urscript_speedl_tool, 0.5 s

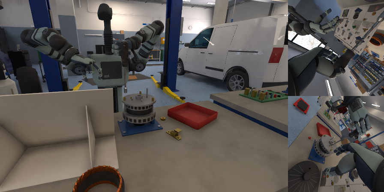R -236 141 660, 21 98 -3, 97 -21 -11, 57, tips 13 5 105, 20 75 106, 5 74 106, -8 34 55. L -85 29 635, 32 14 -94, 95 -6 31, 26, tips 12 -18 105, 17 -57 105, 4 -57 105, -11 -56 102. Base. Camera 384, 0 33 95, 100 -1 0

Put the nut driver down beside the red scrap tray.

speedl(in_tool([0.000, -0.001, 0.000, 0.00, 0.00, 0.00]), a=5) # right
rq_move(75) # right
set_thumb([0.000, 0.000, 0.000]) # right
set_index([0.000, 0.000, 0.000]) # right
set_middle([0.000, 0.000, 0.000]) # right
set_ring([0.000, 0.000, 0.000]) # right
speedl(in_tool([0.019, 0.029, 0.008, -0.57, 0.40, -0.16]), a=5) # left
rq_move(221) # left
set_thumb([0.000, 0.000, 0.000]) # left
set_index([0.000, 0.000, 0.000]) # left
set_middle([0.000, 0.000, 0.000]) # left
set_ring([0.000, 0.000, 0.000]) # left
set_base([0.000, 0.000, 0.000])
